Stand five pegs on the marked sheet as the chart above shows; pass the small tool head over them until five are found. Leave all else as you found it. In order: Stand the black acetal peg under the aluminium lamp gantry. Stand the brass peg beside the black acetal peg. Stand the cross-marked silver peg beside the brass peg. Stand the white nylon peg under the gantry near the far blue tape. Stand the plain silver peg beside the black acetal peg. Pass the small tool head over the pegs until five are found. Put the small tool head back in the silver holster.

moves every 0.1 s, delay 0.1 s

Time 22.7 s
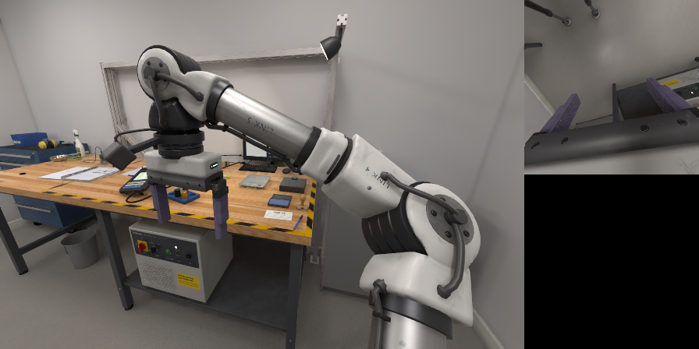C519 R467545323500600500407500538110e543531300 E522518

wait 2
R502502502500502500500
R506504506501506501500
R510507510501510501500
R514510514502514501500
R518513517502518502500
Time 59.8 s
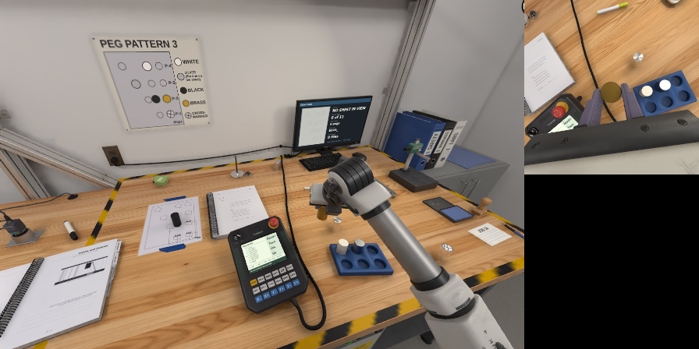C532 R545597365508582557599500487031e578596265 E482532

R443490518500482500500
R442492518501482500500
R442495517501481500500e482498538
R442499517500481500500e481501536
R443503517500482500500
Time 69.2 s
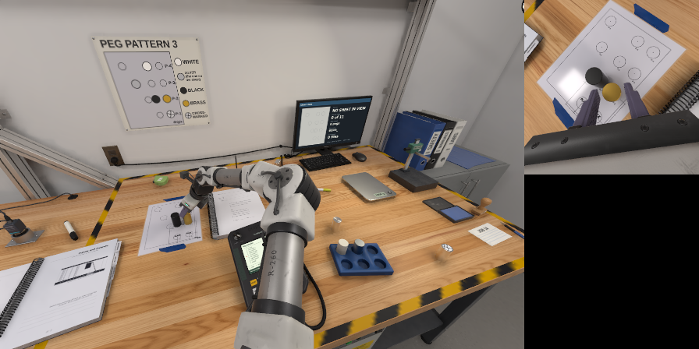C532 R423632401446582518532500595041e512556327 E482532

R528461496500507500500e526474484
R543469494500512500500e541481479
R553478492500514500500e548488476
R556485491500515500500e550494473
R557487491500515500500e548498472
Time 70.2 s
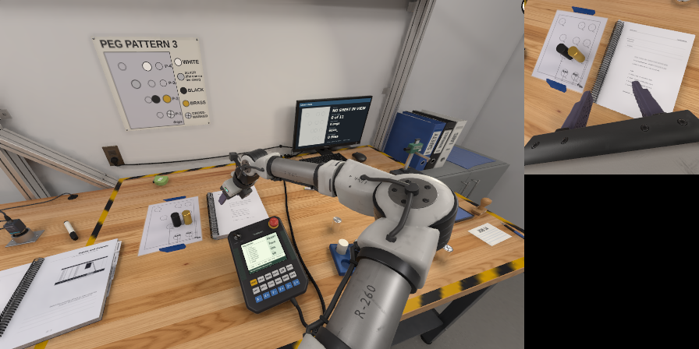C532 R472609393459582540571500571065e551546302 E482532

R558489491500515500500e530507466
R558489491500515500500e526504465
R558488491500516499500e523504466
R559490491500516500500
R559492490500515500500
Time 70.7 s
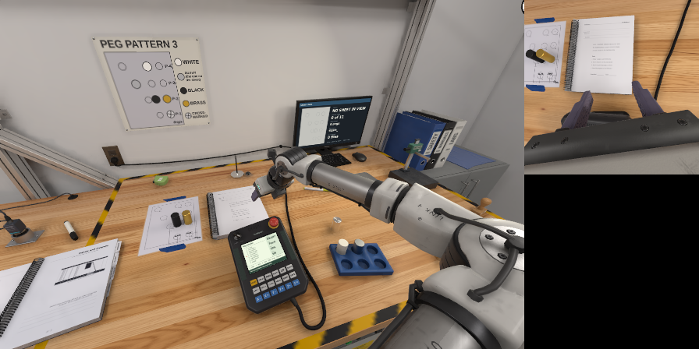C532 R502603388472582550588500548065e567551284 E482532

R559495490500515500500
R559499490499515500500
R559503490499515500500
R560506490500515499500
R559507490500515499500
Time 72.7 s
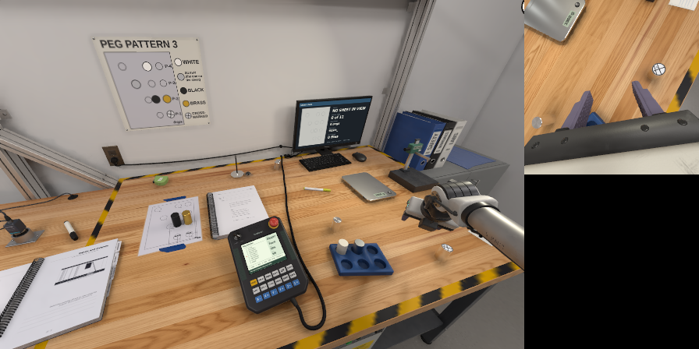C532 R626612363533582547581501442065e579555250 E482532

R556512488499515499500
R547519490500512499500
R534526493500509499500
R519525497
R507520499500502500500
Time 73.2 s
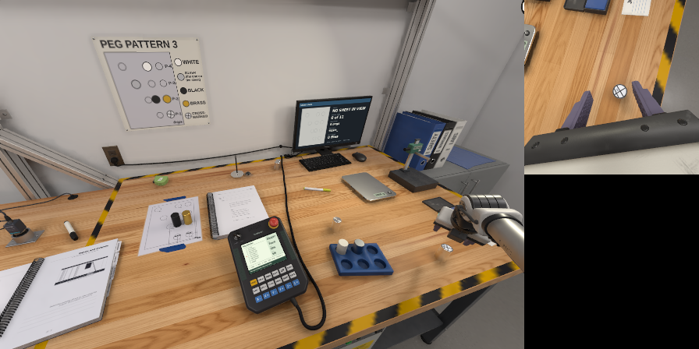C532 R650621358542582538567500426065e580563257 E482532

R501511500
hold
R499500500500500499500
hold
hold
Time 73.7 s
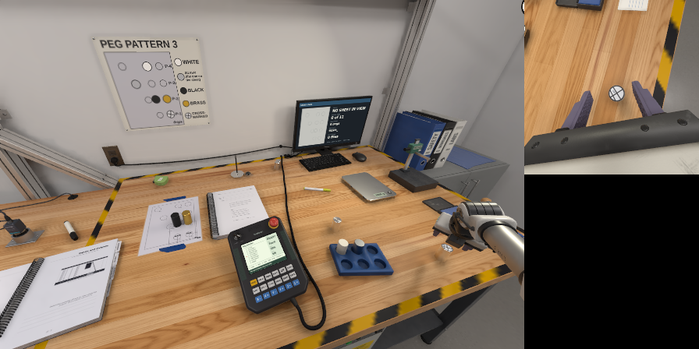C532 R651625358543582538566500425065e580566258 E482532

R501507499500500500480
R502514498
R502522498500500501500
R501524499
R500522500
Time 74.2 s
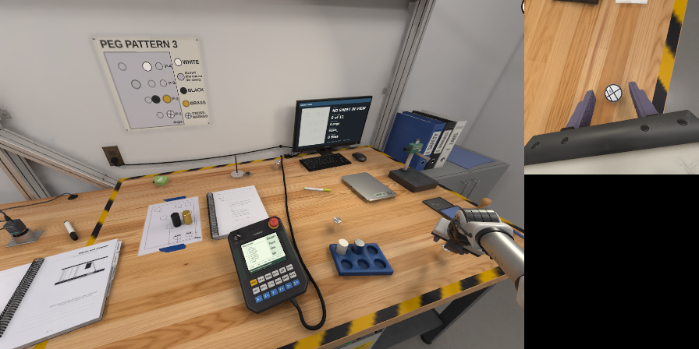C532 R651630357543582538566500425055e580568258 E482532

R500515500500500500460
R500508500500500500460
R500504500500500500469
hold
hold
hold
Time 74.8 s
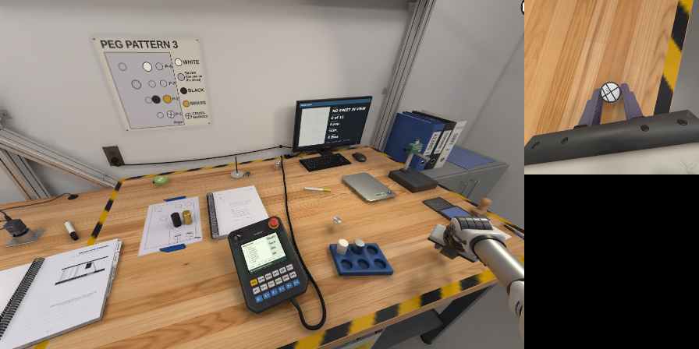C532 R652636357543582538566500425030e581572259 E482532

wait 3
R500495500
R501484500
R502466500
R500455499
R492448501
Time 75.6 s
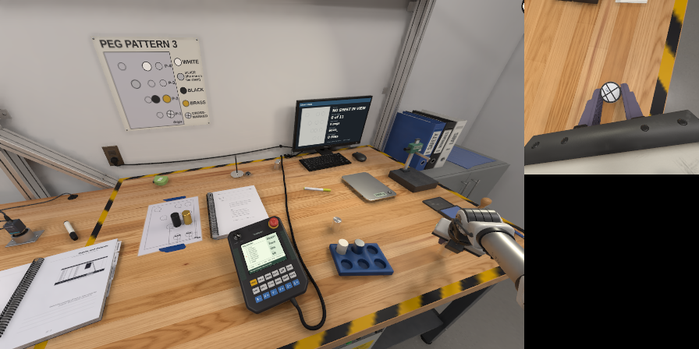C532 R652628357543582538566500425030e580569258 E482532

R483449502
R467459504500499500500
R453473505
R444484507500499500500
R443489507500499500500e496483489
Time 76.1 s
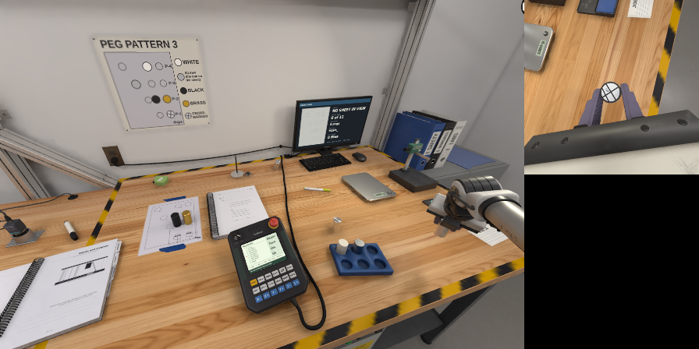C532 R636608359543582538567500426030e578554254 E482532

R442492508500498500500e500497491
R442492507e502504493
R442491508500498500500e502506497
R442490508e500501502
R442491507e500502507
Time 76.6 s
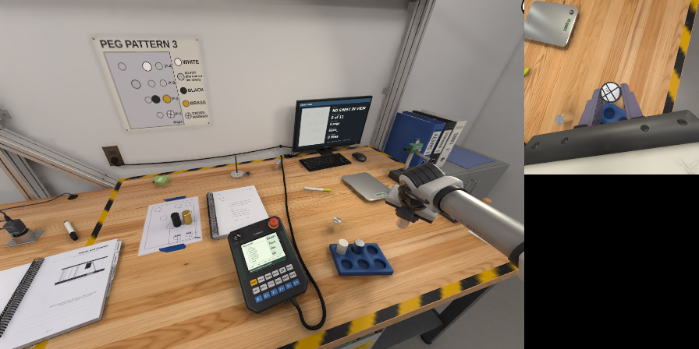C532 R606603363542582539569500428030e577550249 E482532

R442491507500499500500e500503510
R442492508500498501500e498499514
R442492508500498501500e496495516
R442492507e498503520
R442492507500499500500e497504524
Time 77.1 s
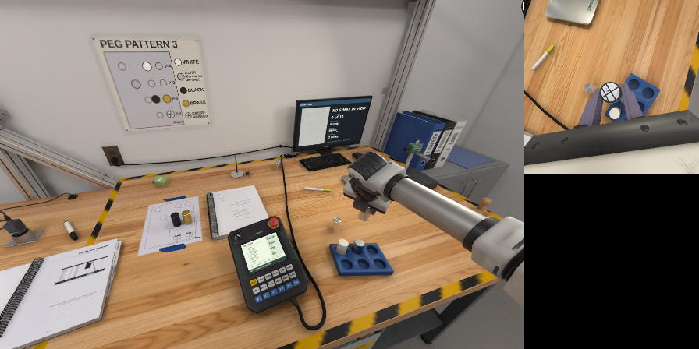C532 R576599367540582540571500429030e576549255 E482532

R443492507500498500500
R443492507
R442492507e492504533
R442491508500499500500e490507537
R443493508500498500500
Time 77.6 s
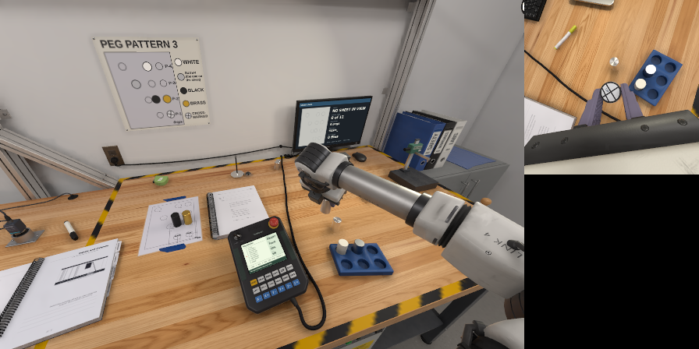C532 R546595371540582541572500431030e573549269 E482532

R443493507
R442494506500499500500
R442496507499498500500
R442498508
R442500508
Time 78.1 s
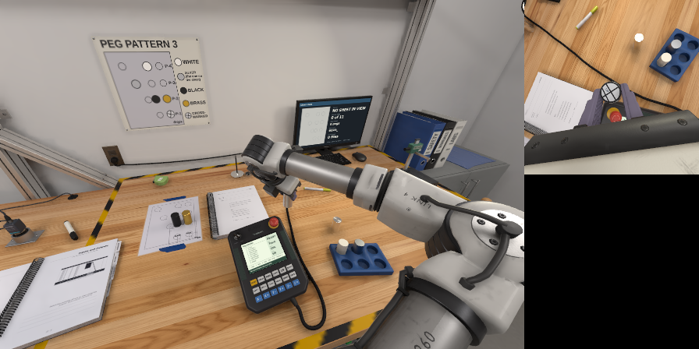C532 R516592375539582542574500433030e563546288 E482532

R442502507500498500500
R442505507
R442508507
R443511507500499500500
R443513507500498500500
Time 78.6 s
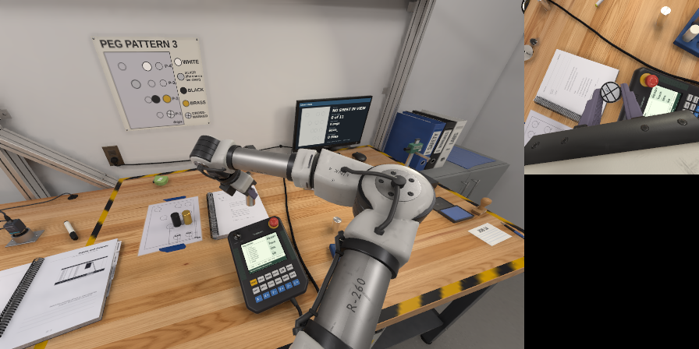C532 R489594379538582543575500434030e545545307 E482532

R444514507
R443515506500498501500
R443515507
R444515507501498500500
R444515507
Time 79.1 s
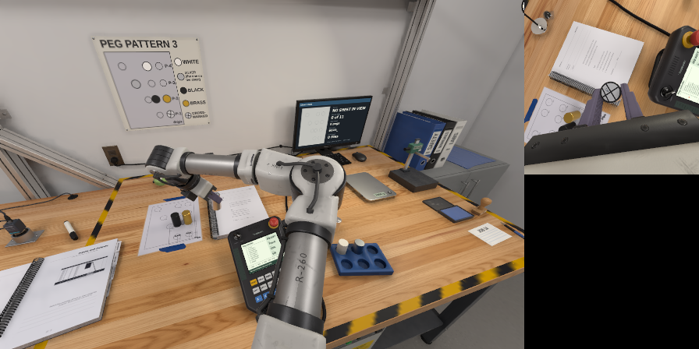C532 R457602383537582543577500436030e522548322 E482532

R444517506500498500500e448508514
R447519506e450510511
R457525505
R470530503
R484527502
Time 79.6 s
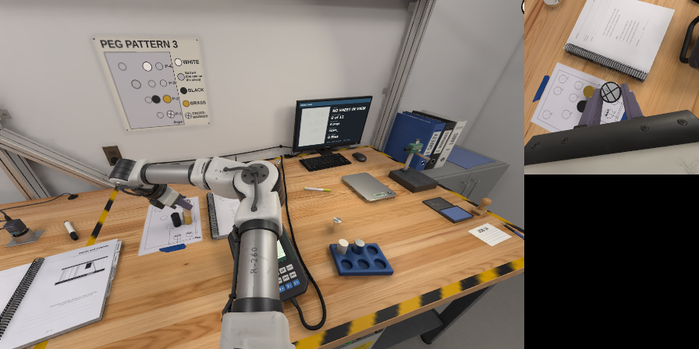C532 R431613386536582544578500437030e497555329 E482532

R494520501500499500500
R499511500
hold
hold
hold
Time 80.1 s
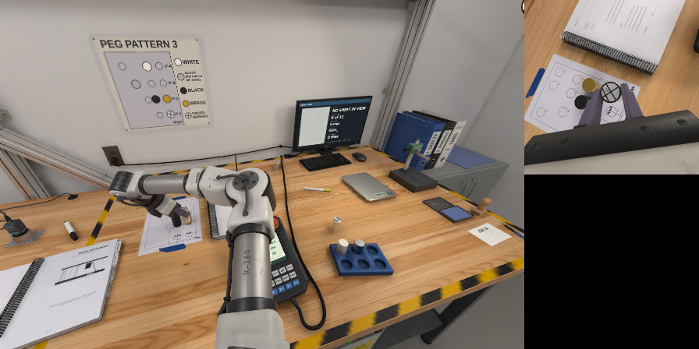C532 R428620386536582545578500438030e492560331 E482532

R500506500
R500514499
R500523499
R500527498
R500526498
R500522499
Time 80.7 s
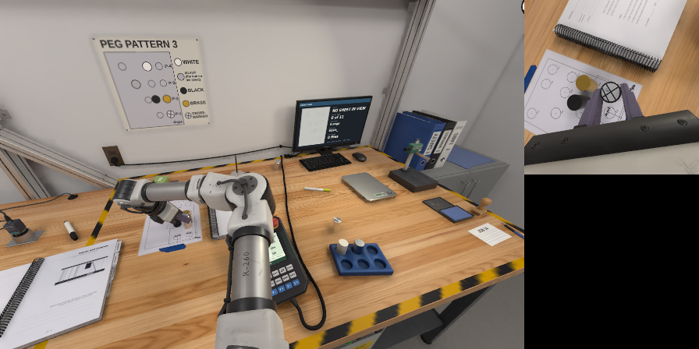C532 R428627386536582545578500438030e492564331 E482532

R500516499
R500511500
R500506500
R500502500
hold
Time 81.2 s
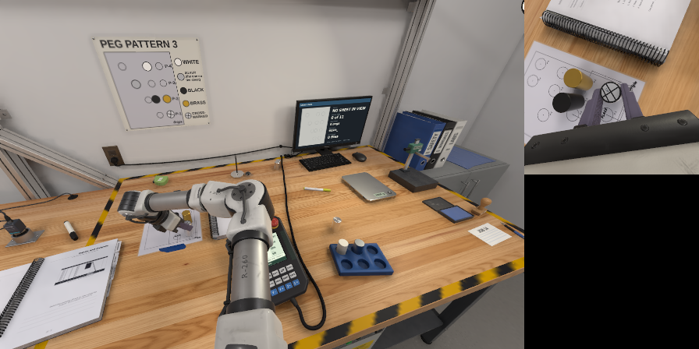C532 R428636386536582545578500438030e491568332 E482532

hold
R500499500500500500515
hold
hold
hold
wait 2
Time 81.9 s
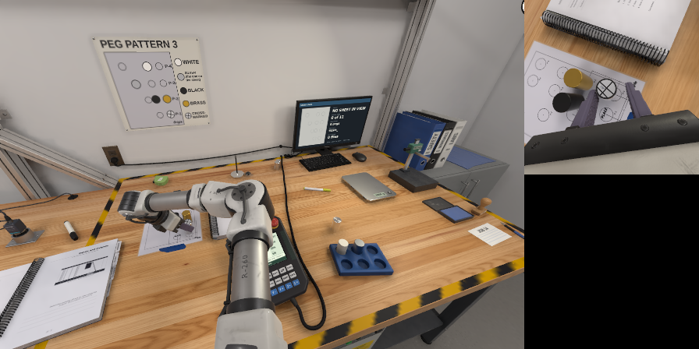C532 R428636386536582545578500438045e491568332 E482532

hold
hold
R500502502
R500504505
R500505506
R500504505
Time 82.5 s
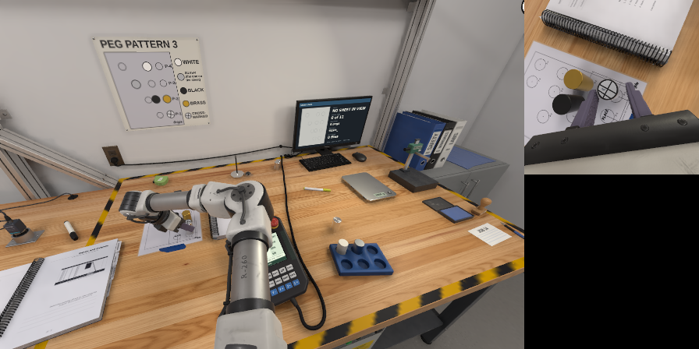C532 R428637387536582545578500438045e491569332 E482532

R500502503
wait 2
R500500500500500500460
R500500500500500500460
R500500500500500500460
R500500500500500500460
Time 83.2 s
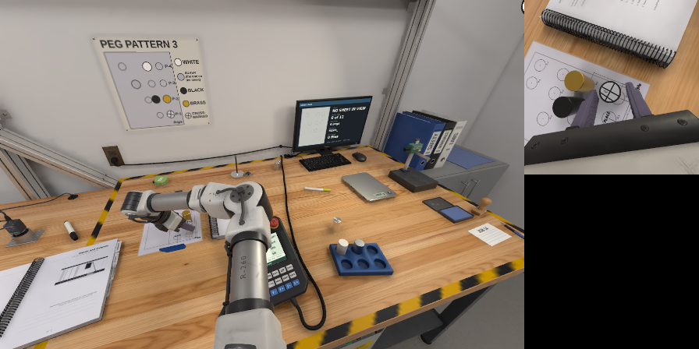C532 R428638388536582545578500438040e490569332 E482532

hold
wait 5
R500497496
R500495493
R500498494
R500503497
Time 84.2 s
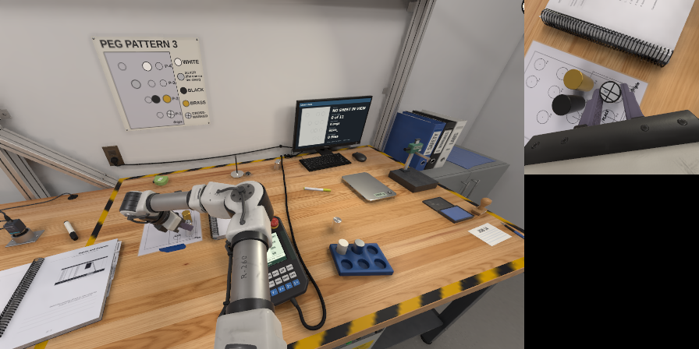C532 R428637387536582545578500438030e491569332 E482532

hold
hold
hold
R500500500500500500515
hold
hold
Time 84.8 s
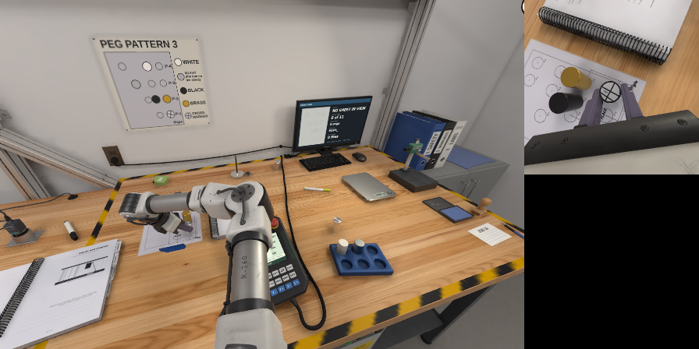C532 R428638386536582545578500438030e491569332 E482532

hold
hold
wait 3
R500491500
R501481500
R503468500
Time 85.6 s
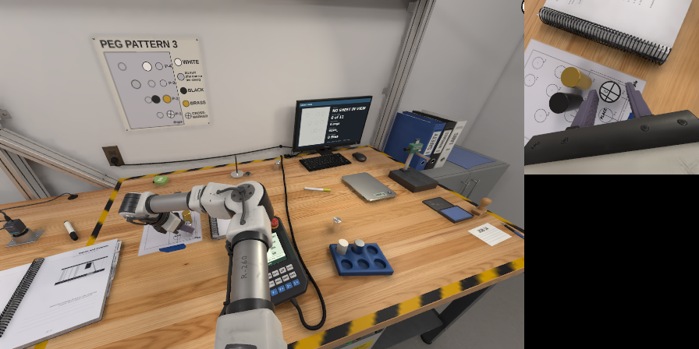C532 R428637386536582545578500438045e491568332 E482532

R507460499
R519456498
R532460495
R544469493
R551477491500501500500
